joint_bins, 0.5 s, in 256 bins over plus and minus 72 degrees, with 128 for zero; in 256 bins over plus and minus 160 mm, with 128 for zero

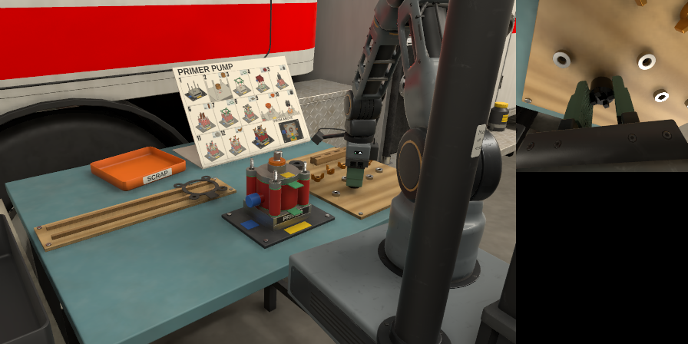R joints 24 27 121 0 32 -73, 412 -156 33, 1 0 -100, 75 -66 1, 29. Torso joints 509. Base. Camera -316 539 466, 80 -46 -39, -49 -87 1

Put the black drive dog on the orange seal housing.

105 104 136 129 144 129 1 128 128 128 128
